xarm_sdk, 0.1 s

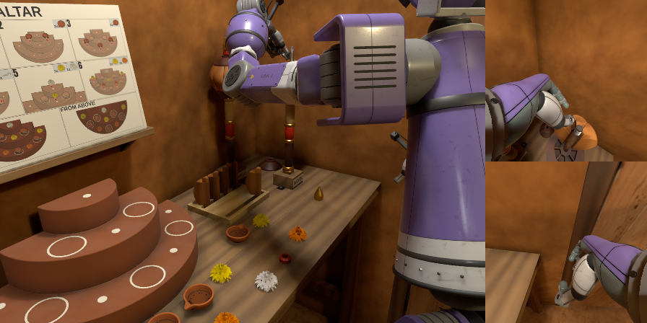R 435 -183 69, 34 22 -91, 54 -84 0, 30, tips 16 16 107, 16 78 108, 6 43 74, -10 40 66. L 657 154 444, -3 -65 -76, -100 -3 7, 9, tips 15 -30 124, 15 -64 126, 7 -44 74, -10 -41 66. Base. Camera -549 451 562, 92 -11 -37, -12 -99 -2
right.set_servo_cartesian([435.2, -182.7, 68.9, -179.8, -23.9, 32.8])
right.set_gripper_position(268)
right.move_thumb(16.4, 15.6, 107.2)
right.move_index(15.8, 78.3, 107.7)
right.move_middle(6.0, 43.3, 74.1)
right.move_ring(-9.8, 40.2, 65.9)
left.set_servo_cartesian([657.1, 154.0, 444.1, 174.5, -40.3, -84.6])
left.set_gripper_position(78)
left.move_thumb(15.3, -30.1, 124.4)
left.move_index(15.0, -64.1, 125.8)
left.move_middle(6.6, -43.9, 74.5)
left.move_ring(-9.9, -40.5, 65.8)
base.move(0.0, 0.0, 0.0)

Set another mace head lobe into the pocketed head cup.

right.set_servo_cartesian([435.3, -182.8, 68.9, -179.8, -23.9, 32.8])
right.set_gripper_position(270)
right.move_thumb(15.8, 16.2, 107.3)
right.move_index(15.7, 78.1, 107.7)
right.move_middle(6.0, 43.5, 73.8)
right.move_ring(-9.8, 40.2, 66.0)
left.set_servo_cartesian([657.3, 154.8, 444.4, 174.5, -40.3, -84.6])
left.set_gripper_position(89)
left.move_thumb(14.9, -28.7, 124.4)
left.move_index(14.9, -64.9, 125.7)
left.move_middle(6.6, -44.0, 74.6)
left.move_ring(-9.9, -40.5, 65.3)
base.move(-0.1, -0.2, 0.0)
